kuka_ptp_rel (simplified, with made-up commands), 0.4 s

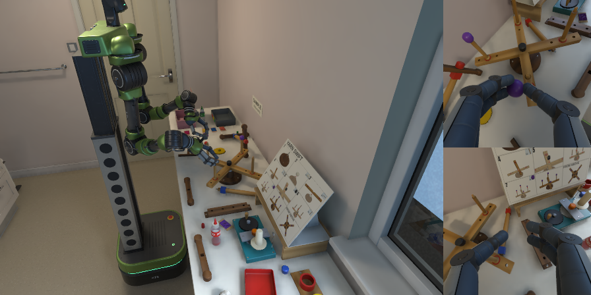R joints 54 -15 134 62 -99 58, 417 -417 272, 73 -23 -64, -31 -95 -1, 27, tips 0 -22 145, 12 22 147, -12 22 146. L joints -30 -4 125 42 -100 58, 423 -80 237, 51 -46 -73, -82 -52 -25, 14, tips 0 16 144, 12 -13 146, -12 -19 146. Torso joints 748. Base. Camera 206 -1499 996, 19 84 -51, 97 -23 -2

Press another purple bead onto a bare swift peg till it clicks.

R: PTP_REL {A1 -0.06, A2 0.05, A3 -0.07, A4 -0.04, A5 0.04, A6 0.02}
R: GRIP(27.1)
L: PTP_REL {A1 -1.29, A2 -1.02, A3 0.89, A4 -1.15, A5 1.75, A6 1.52}
L: GRIP(0.6)
L: SET_thumb({thumb_x 0.0, thumb_y 8.1, thumb_z 6.2})
L: SET_index({index_x 0.0, index_y -6.6, index_z 4.3})
L: SET_middle({middle_x 0.0, middle_y -5.4, middle_z 3.3})
